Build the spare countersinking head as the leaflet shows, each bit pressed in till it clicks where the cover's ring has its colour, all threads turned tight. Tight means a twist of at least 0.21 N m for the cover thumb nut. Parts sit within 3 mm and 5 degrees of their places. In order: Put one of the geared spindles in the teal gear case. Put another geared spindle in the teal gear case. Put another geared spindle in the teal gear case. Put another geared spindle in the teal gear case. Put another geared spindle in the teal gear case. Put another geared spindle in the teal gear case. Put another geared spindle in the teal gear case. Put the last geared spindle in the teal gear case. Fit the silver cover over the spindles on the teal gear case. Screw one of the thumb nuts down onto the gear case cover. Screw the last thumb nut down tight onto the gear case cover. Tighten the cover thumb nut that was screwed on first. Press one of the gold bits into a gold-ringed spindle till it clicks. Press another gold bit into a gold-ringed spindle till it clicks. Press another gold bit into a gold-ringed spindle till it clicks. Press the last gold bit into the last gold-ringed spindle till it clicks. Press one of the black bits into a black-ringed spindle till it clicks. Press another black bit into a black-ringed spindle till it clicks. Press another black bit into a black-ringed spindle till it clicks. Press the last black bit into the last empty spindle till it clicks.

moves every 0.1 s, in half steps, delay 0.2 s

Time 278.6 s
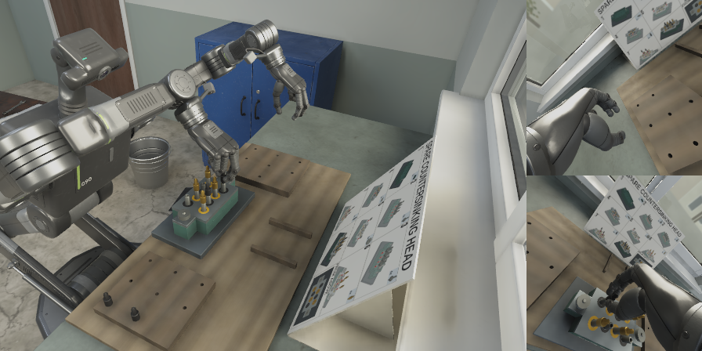C537 R483627421503600496589495456009t515534624i524555625m506560626r490543556l478542551e412584369 L524618487500600500410500545037t515479624i524428625m506427625r490460566l479461560e465607556

R499488498t500496500i500507500r500499503l500499502
R497496500r500498507l500498505
Rr500499504
hold
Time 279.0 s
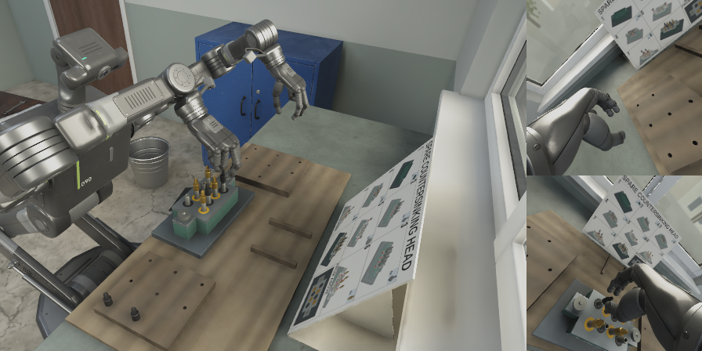C537 R483624421503600496589495456018t515530624i524563625m506564626r490541560l478540554e412583370 L524618487500600500410500545037t515479624i524428625m506427625r490460566l479461560e465607556

Rt500504500i500496500m500494499r500500504l501499504
R494500499
R493500500i500496500m500495500
Rt500503500i500496500m500496500
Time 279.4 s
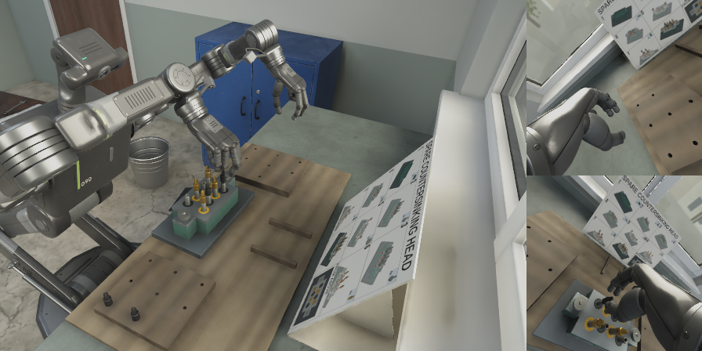C537 R483624421503600496589495456013t515533624i524561625m506560625r490541565l479539559e412583370 L524618487500600500410500545037t515479624i524428625m506427625r490460566l479461560e465607556

Rt500503500i500496500m500496500
R497500500t500503500i500495500m500495500
R497502500t500503500i500495500m500496500
R497508500t500503500i500495500m500495500
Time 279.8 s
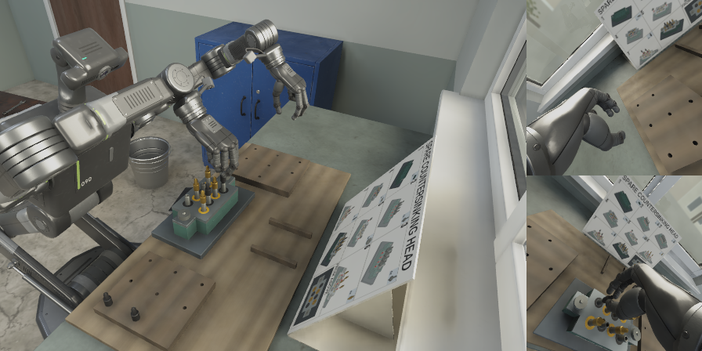C537 R483625421503600496589495455004t516536624i524555625m506554625r490541566l479539560e412583369 L524618487500600500410500545037t515479624i524428625m506427625r490460566l479461560e465607556

R497512500t499502500i500496500m500501500
R496516501t500503499i499499499m500499499l500501499
R496520501t500508497i499498498m500498498r500500497l500500498
R496522501t501510496i499498498m500497499l501500497
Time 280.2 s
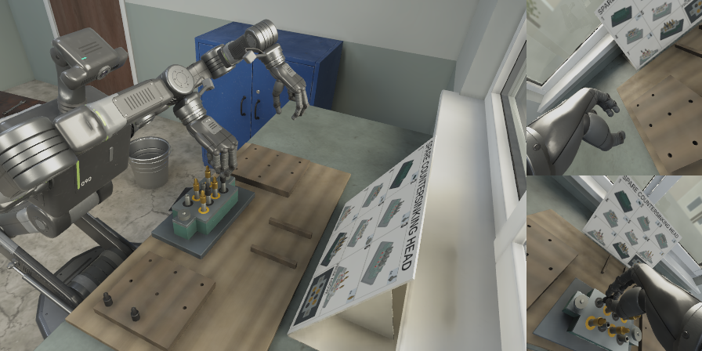C537 R482626421504600495589495455001t515536625i524551625m506552624r490541566l479539559e412583369 L523618487500600500410500545037t515479624i524428625m506427625r490460566l479461560e465607556

R497520500t501511496l501500497
Ri499497499m500498501r500500497
R497512500l501500497
R497500500r500500497e498494504
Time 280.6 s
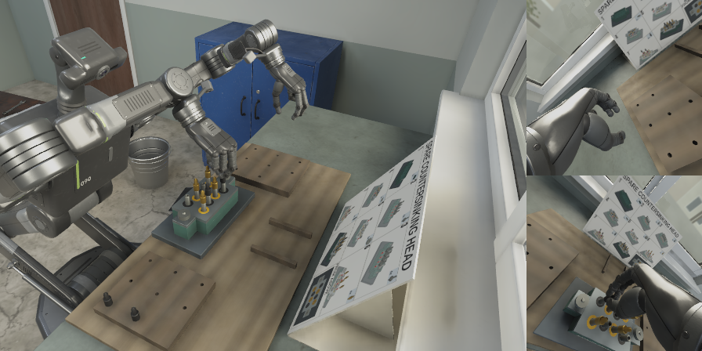C537 R482627421504600495589495455000t516538623i524551624m506550622r490541562l479539556e412584369 L523618487500600500410500545037t515479624i524428625m506427625r490460566l479461560e465607556

R497498500
R497498500r500500497l500500498
R497498500
hold
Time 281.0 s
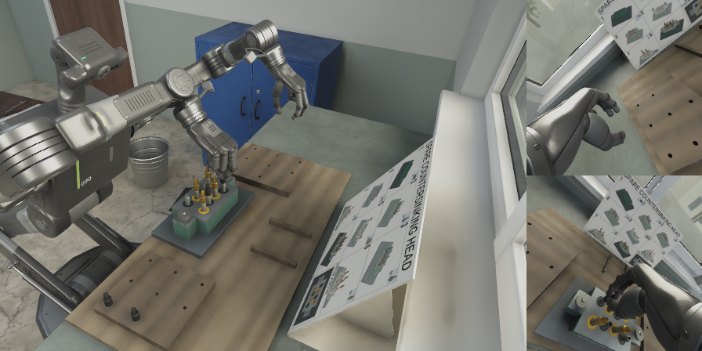C537 R482627421503600496589495456000t516538623i523551624m506550623r491540559l480539554e412583369 L524618487500600500410500545037t515479624i524428625m506427625r490460566l479461560e465607556

Rr499501498l500501499
Rt500505499i499498500m500499500
Rt500502500i500499500r500501500
R497498500t500499500i500501500m500501500r501499501l500499501
Rt500499500
Rt500498500i500503500m500503500
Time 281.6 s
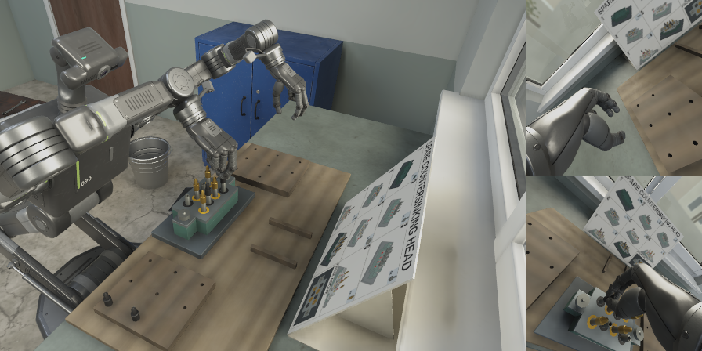C537 R482627421503600496589495456000t516537624i524552625m506551623r491541558l479540552e412583369 L523618487500600500410500545037t515479624i524428625m506427625r490460566l479461560e465607556

Rt500498500i500503500m500503500
Rt500494500i501508500m500509501r500500501l501500501
Rt500493500i501512500m500513501r499500503l500500503
Ri500513500m500514502r499499504
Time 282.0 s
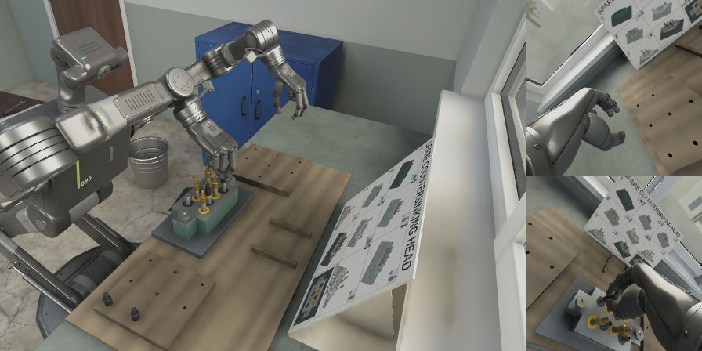C537 R482627422503600496589495456004t516536624i524555625m506553623r491540558l479539553e412583369 L524618487500600500410500545037t515479624i524428625m506427625r490460566l479461560e465607556

Rt499497500i499508500m501512502
Ri499501500m500503501r500500502l500501503
R499496498m500498500r500500502
R498492497i500497501m500496500r500500502l500501503
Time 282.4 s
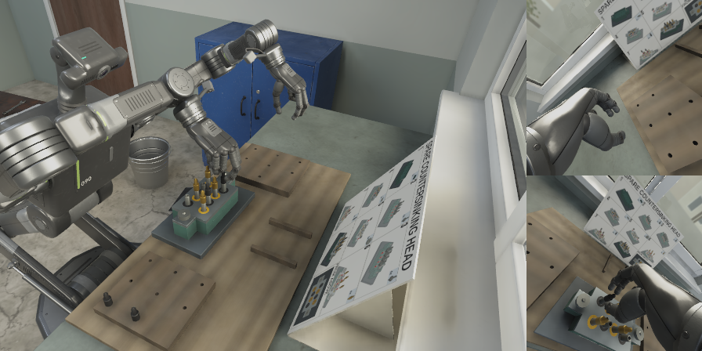C537 R482627421503600496589495456024t515529624i524568625m506569625r490539562l478539556e412583369 L524618487500600500410500545037t515479624i524428625m506427625r490460566l479461560e465607556

R494472495r500500502l500500502
R488456487
R469460458r500501501
R450480425501500502500r500501501
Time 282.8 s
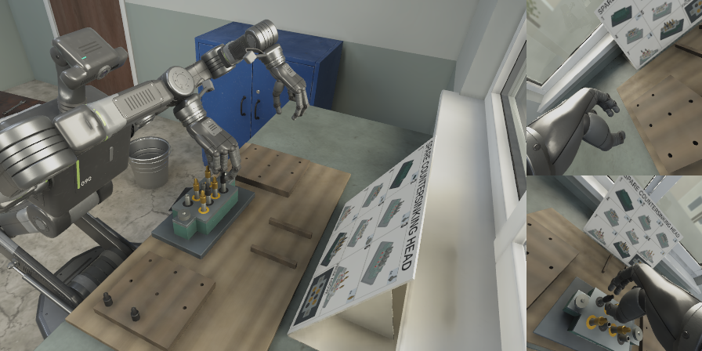C537 R482624421503600496589495455021t515529624i523565626m506565625r490539565l478540559e410582369 L524618487500600500410500545037t515479624i524428625m506427625r490460566l479461560e465607556

R438496401
R435500397l501500500
R434500399501500502500
R436498401e419528425
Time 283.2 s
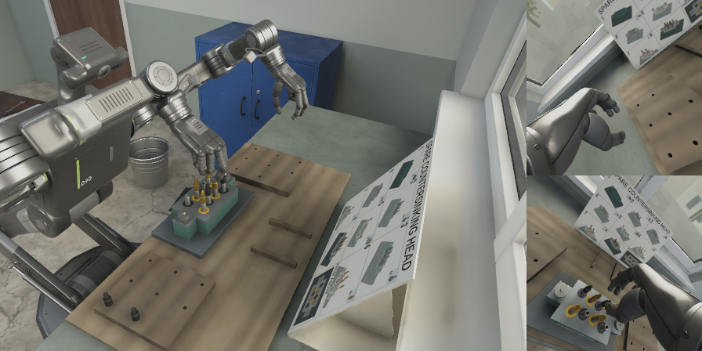C537 R473621406503600496589496455021t515529624i523565626m506565625r490540566l478539559e399584354 L523618487500600500410500545037t515479624i524428625m506427625r490460566l479461560e465607556

R434500399501500502500e412532430
R434500399501500502500e411538436
R435500397e412544443
R435500397501500502500e411548449
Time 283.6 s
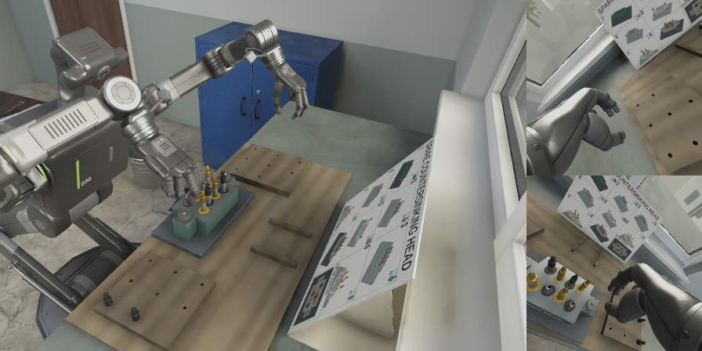C537 R461621387502600497590497456021t515529624i523565626m506565625r490540566l479539559e382590340 L523618487500600500410500545037t515479624i524428625m506427625r490460566l479461560e465607556

R436500398e414552456
R436502401501500502500e414554463
R436514401502500503500e416560469
R440528407e418562475
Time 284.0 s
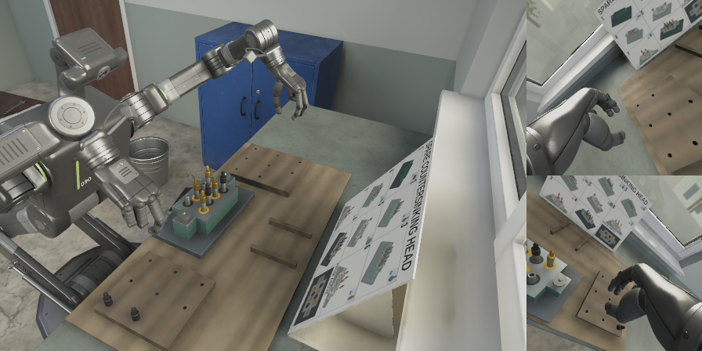C537 R449621366502600498590497456021t515529624i523565626m506565625r490540566l479539559e364600331 L523618487500600500410500545037t515479624i524428625m506427625r490460566l479461560e465607556

R452556424501500502500e428562483
R464580444501500502500
R479588471
R492578489
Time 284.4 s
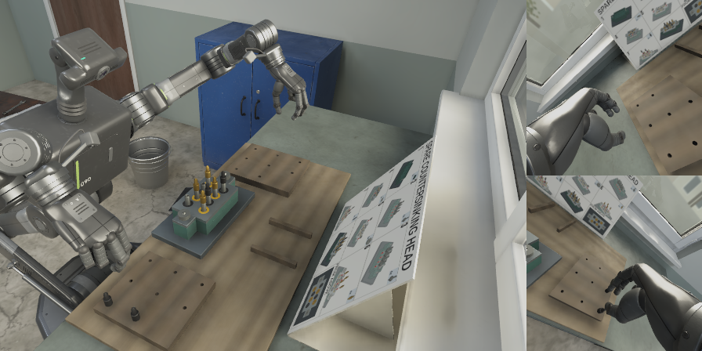C537 R438629349501600500590499456021t515529624i523565626m506565625r490540566l479539559e349613326 L523618487500600500410500545037t515479624i524428625m506427625r490460566l479461560e465607556

R497560500
R498546501
R498526501
hold
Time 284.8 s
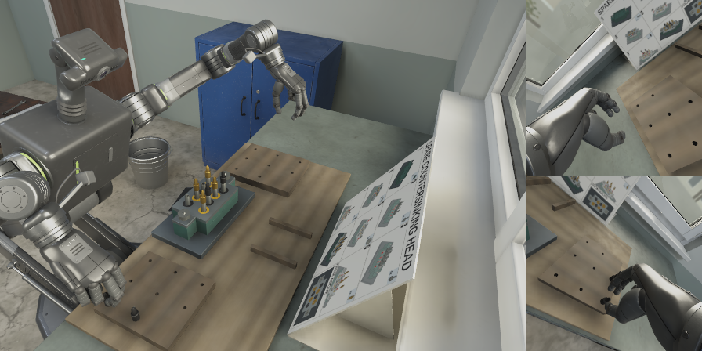C537 R437645347500600500590500456021t515529624i523565626m506565625r490540566l479539559e345619326 L523618487500600500410500545037t515479624i524428625m506427625r490460566l479461560e465607556

hold
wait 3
R500498503
hold
hold
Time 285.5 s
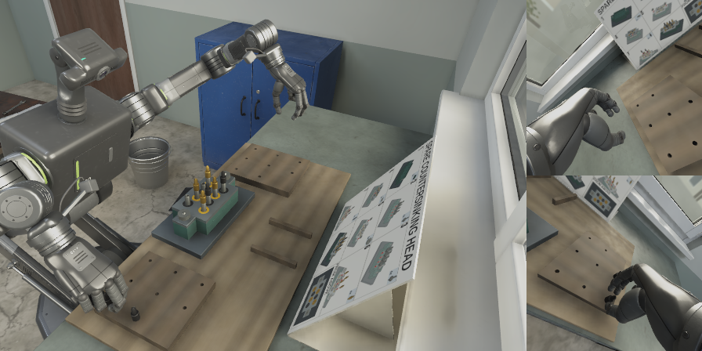C537 R437646347500600500590500456021t515529624i523565626m506565625r490540566l479539559e345620326 L523618487500600500410500545037t515479624i524428625m506427625r490460566l479461560e465607556

hold
R497500502t500502501i500496500m500497500
Rt500504501i500494500m500495500
R496500501t500504500i500494500m500495500
Rt500506500i500493500m500495500
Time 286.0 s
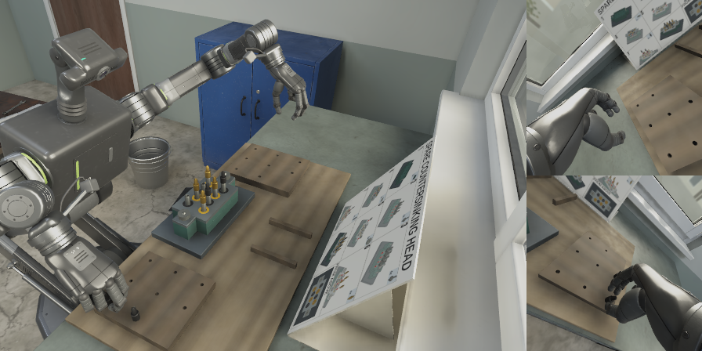C537 R437647347500600500590500456019t515530624i524563626m506564625r490540566l479539559e345620326 L523618487500600500410500545037t515479624i524428625m506427625r490460566l479461560e465607556

Rt500506500i500493500m500495500
Rt500505500i500493500m500495500
Rt500502499i500497499m500499500
Rt501507497i499497498m500498498
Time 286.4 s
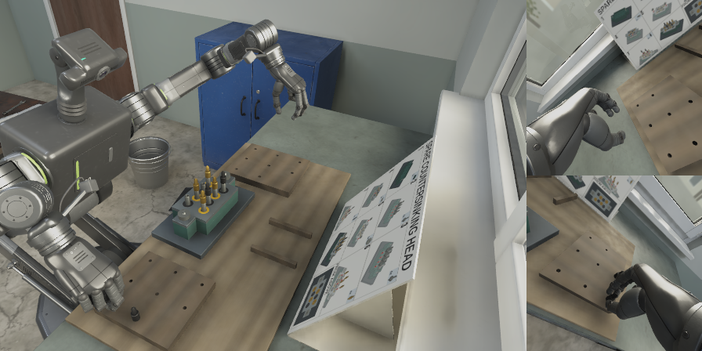C537 R437647347500600500590500456008t515534625i524555626m506558626r490540566l479539559e345620326 L523618487500600500410500545037t515479624i524428625m506427625r490460566l479461560e465607556

Rt501512496i499496498m500496498r500500497l500500498
R498496501t502514495i499495497m500495497
R498490501t501513496r500500497l501500497
R498480501i498494498m499494497r500500497
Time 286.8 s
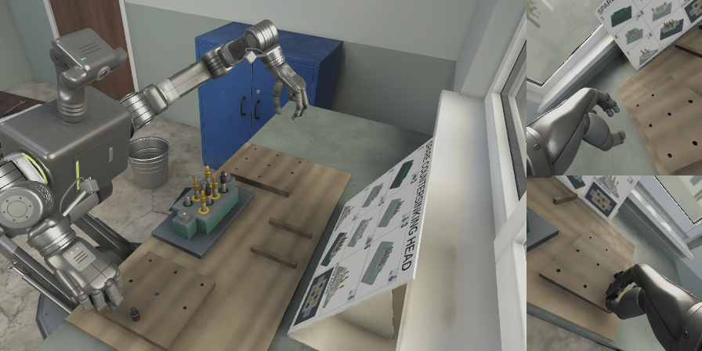C537 R437647347500600500590500456006t515535624i524554626m507558625r490540564l479540558e345620326 L523618487500600500410500545037t515479624i524428625m506427625r490460566l479461560e465607556

R498464501r500500497l501500498
R498448501r500500497l500500498
R498430501
R501414504t502511497r500500497l500500498e522458506
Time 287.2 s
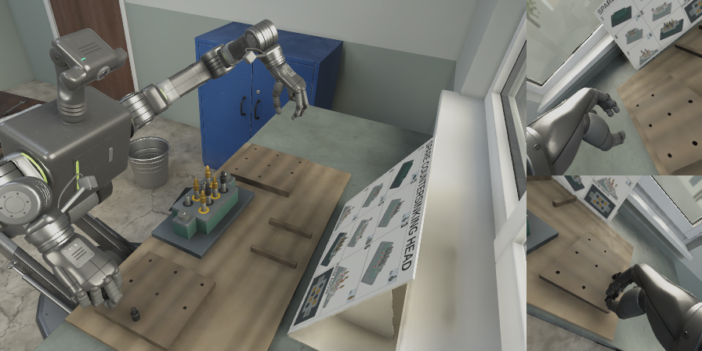C537 R437641347500600500590500456005t515536624i524554626m506558625r490540560l479540555e346618326 L523618486500600500410500545037t515479624i524428625m506427625r490460566l479461560e465607556

R506402515499500498500
R512400531497500500500r500501498l500501498
R524416557497500500500
R535438579497500500500
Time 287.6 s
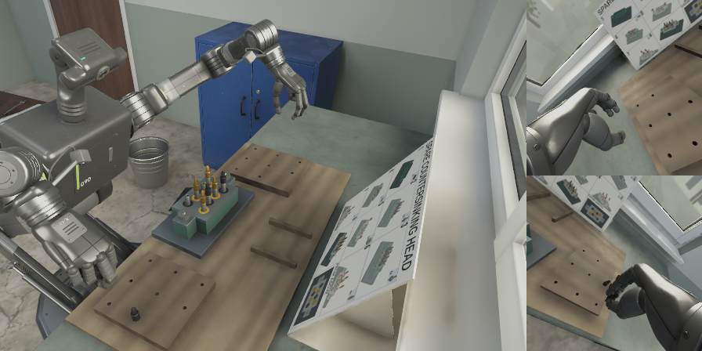C537 R437626349501600500590499456005t515536624i524554626m506558625r491540558l479540553e352609327 L523618486500600500410500545037t515479624i524428625m506427625r490460566l479461560e465607556

R542466595r499501499l500501499e568438525
R544484602497500500500e570440531
R544494604e573444536
R545498603499500498500r500502499l500501499e577450541
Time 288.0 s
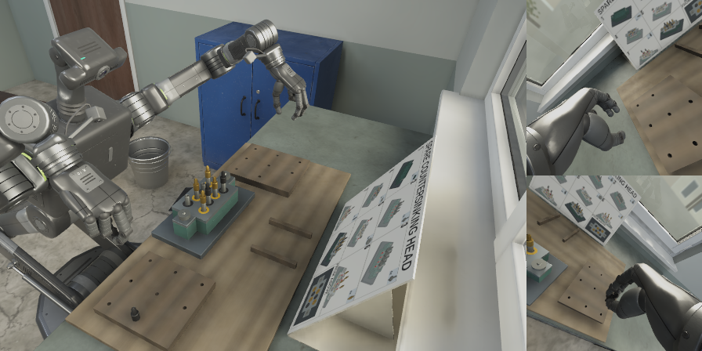C537 R444615364501600498590498456005t515536624i524554626m506558625r490541557l478541552e365597332 L524618487500600500410500544037t515479624i524428625m506427625r490460566l479461560e465607556

R545498603498500497500e578452547
R544500602e578456552
R544498602e577458558
R543502600e575462562
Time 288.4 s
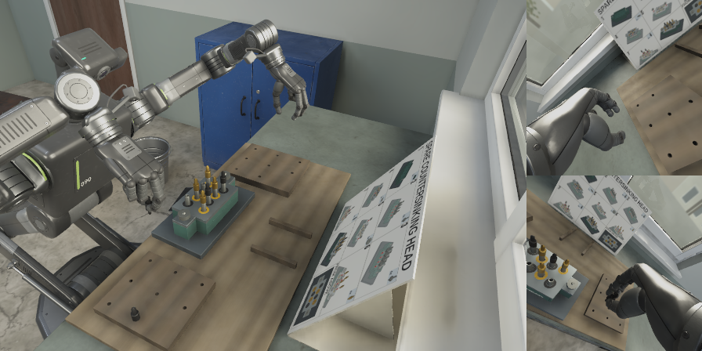C537 R454615384502600496590497456005t515536624i524554626m506558625r490543556l478542551e380587342 L524618487500600500410500545037t515479624i524428625m506427625r490460566l479461560e465607556

R540514592499500498500
R531532577
R517542544499500498500
R506540518
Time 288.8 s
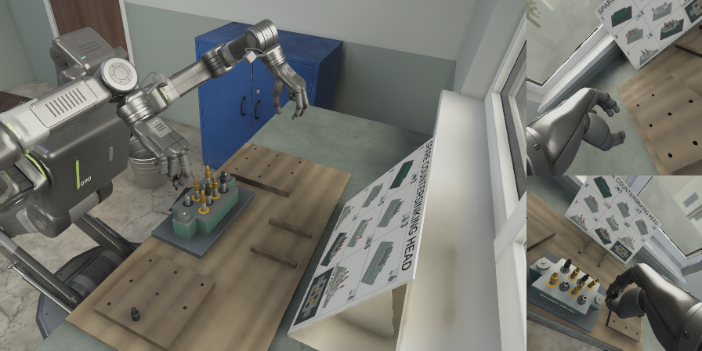C537 R463618405502600495589496456005t515536624i524554626m506558625r490543556l478542551e394581354 L524618487500600500410500545037t515479624i524428625m506427625r490460566l479461560e464607556

R498526501
R497512500
hold
hold
